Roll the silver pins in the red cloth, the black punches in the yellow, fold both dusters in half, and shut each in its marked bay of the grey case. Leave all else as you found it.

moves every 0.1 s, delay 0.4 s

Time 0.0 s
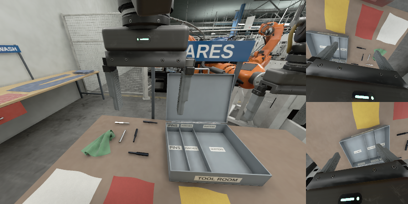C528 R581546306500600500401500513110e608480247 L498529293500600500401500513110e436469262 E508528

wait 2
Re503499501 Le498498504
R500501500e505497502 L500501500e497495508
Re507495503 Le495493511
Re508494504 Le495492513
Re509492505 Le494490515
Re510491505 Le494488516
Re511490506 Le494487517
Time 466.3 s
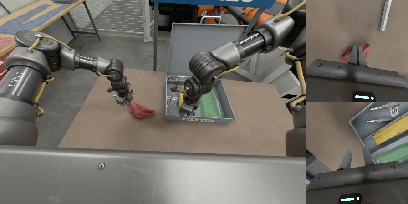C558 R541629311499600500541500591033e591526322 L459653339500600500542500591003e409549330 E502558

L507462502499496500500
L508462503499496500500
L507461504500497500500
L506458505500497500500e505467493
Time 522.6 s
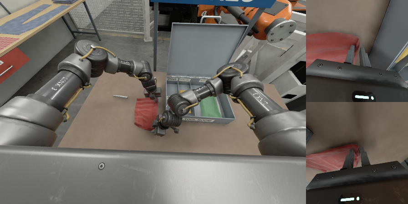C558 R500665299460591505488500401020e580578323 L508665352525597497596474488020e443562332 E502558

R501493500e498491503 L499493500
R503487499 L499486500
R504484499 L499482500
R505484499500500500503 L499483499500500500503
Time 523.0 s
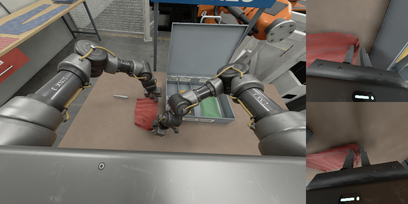C558 R500665299460591505488500401020e580578323 L508665352525597497596474488020e443562332 E502558

R505484500 L498484500
R505484501 L495485501500499500500
R506486502500497498500 L490488502500496502500
R507488504501493496500 L485490504499491503500
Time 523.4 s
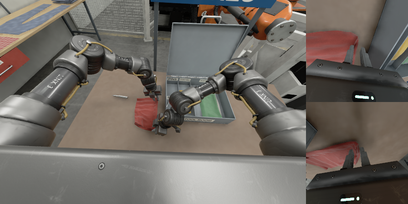C558 R502659298460591505488500401020e581572325 L507659352526597497596474488023e442557333 E502558

R508488505501489494500 L481492505499487504500
R509488507501488493500 L477493505498484505503
R510487508501487492503 L475493505498483506500e491491501
R510487508501487493504 L473494506499483506500e490490500
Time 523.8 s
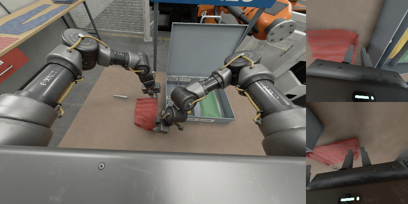C558 R504653300462592504492501400023e581565326 L503653353524597498597476494023e438553333 E502558

R510487508501487493500 L472494506499483506500
R511487509501487493500e491474502 L472494505498483506500
R511486509501487492500 L472493506498483506500
R511487509501487493500 L473494506498484506504
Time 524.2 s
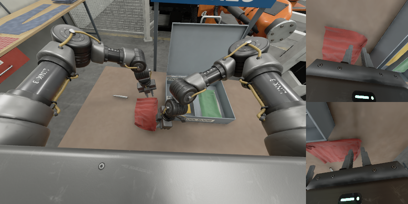C558 R509648303471596499511502401027e579554327 L493650355516599501597484518026e433550333 E502558

R511489509501487493500 L473495505499484506500
R512489511501487493503 L473495505499483506500
R513490513502486494500 L473498504499483505500
R513492514502486495500 L473502504499482503500
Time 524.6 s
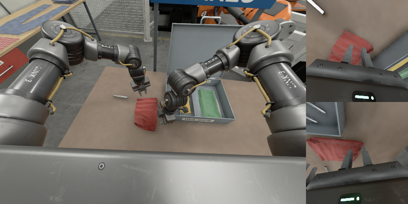C558 R513643306482598496530502405027e576544328 L482649358507600501591493542026e429548333 E502558

R514494516502485497500 L473505504499482502500
R514496518502484498500 L472507504499482501500
R515497518502484498500 L473508504500482500500
R515498518502484498500 L473509504500482500500
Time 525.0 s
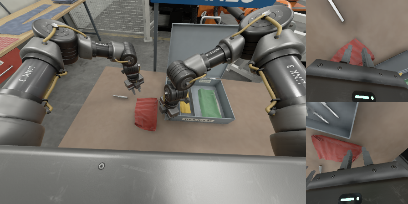C558 R518639312491599496548500413030e575537327 L470648360501600501578499563030e423548333 E502558

R515498519502485498500 L473509504500482500500
R515498519502485498500 L473509503500483500500
R516498519502484498500e506491497 L473509503500482500500
R515498519502484498500e505491497 L474509503500482500500e483505495
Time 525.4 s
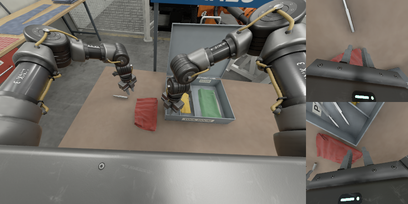C558 R525637319495600497568501427030e579535326 L458651361500600500558500582030e415551331 E502558

R515497519502484498500e506492497 L473509504501482500500
R514497518502486498500e506495498 L475508504501484500500
R509499511501491499500e503497499 L484506502500489500500
R503500504
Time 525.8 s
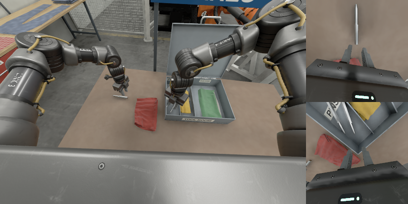C558 R531636327498600498583500444030e582531325 L447654363500600500535500594030e407554329 E502558

L500500500
hold
R499500498501501500500 L501499498
R494500493500507500500 L506498489500502499500
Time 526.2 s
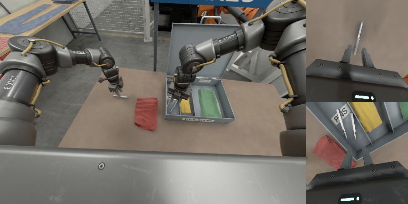C558 R535636332500600499590500456030e584530324 L440657364500600500519500598030e403556327 E502558

R489501486499514501500 L511497480500503498500
R487502483499518502500 L514496475499504498500
R487503482499518502500 L514495473499504498500
R486502482498518502500 L515495474499504498500
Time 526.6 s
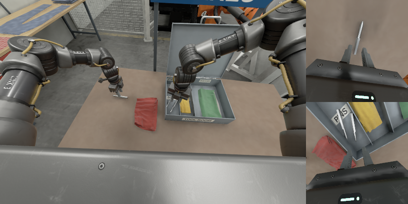C558 R534636331500600500588500452030e583530324 L441657362500600500520500598030e402556327 E502558

R486502482498518502500 L515496474499504498500
R486502483499518501500 L514496474499505498500
R486503483499518501500e488504502 L514496474499505498500
R486503483499518502500 L514496474499504498500
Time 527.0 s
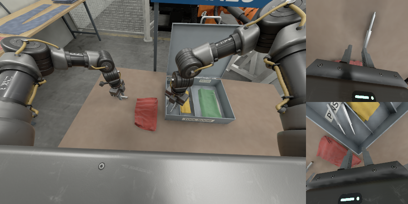C558 R528637324497600498573501431030e581533326 L447655352503600500526499597030e399555326 E502558

R487503483498518502497 L514497475499504498497e502498501
R487504485498518502500 L513497476499504498497
R486506486499517502497 L513499477499504498500
R486508487499514502500 L512501479499503498500
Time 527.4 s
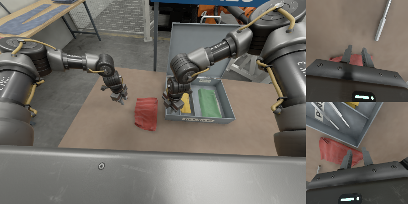C558 R523637317494600498552501415030e577535327 L453653341506600498532500595030e398555325 E502558

R486510489499511501500 L511502481499502498500
R487512491500510501500 L510503483499502498500
R487512492500510502500 L510503484499502499500
R487513493500510502500 L510504484499502499500
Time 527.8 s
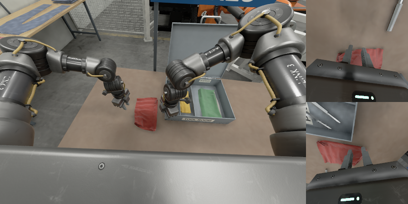C558 R517640311491600498530501405027e573539328 L458652331509600497537500593027e399556326 E502558

R487513493500510502500 L510505484499502498500
R486514493500510502500 L509505484499502498500
R486513493500510502500 L508504484499502498500
R486514493500510502500 L509504484
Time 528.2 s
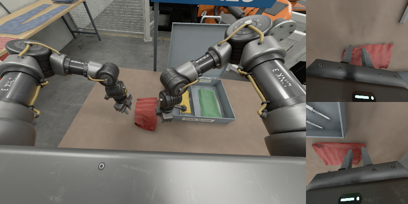C558 R511645307489599499515501401027e568545328 L463654324510599496540500592027e401558326 E502558

R487514493500510502500 L510505484499502499500
R488513493500510502500e487512499 L510504485499503499500
R488513493500509502500 L509504485500502498500
R486513493500509502500 L509505484500502498500
